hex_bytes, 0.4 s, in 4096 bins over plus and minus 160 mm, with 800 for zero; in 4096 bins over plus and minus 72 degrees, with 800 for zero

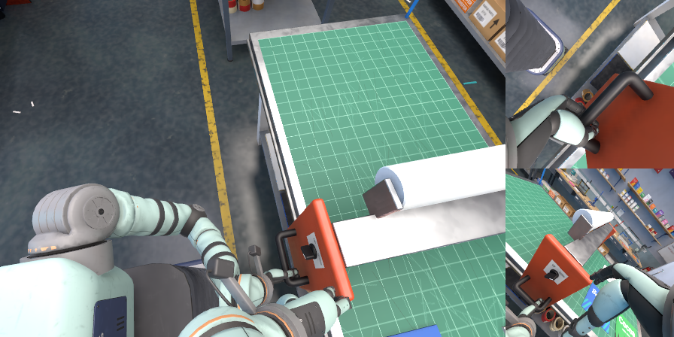R 75 400 -40, 0 100 0, 98 0 19, 81, tips 13 -10 103, 18 89 104, 3 90 105. L 117 667 -2, 95 26 19, 25 -97 5, 0, tips 14 -40 101, 18 -48 106, 4 -38 102. Camera 1606, 1 92 39, 100 -1 0

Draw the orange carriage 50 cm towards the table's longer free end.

800800800800800800000800800800800800800800800800801803767800800800CF07F98EC82080475080480071A81B
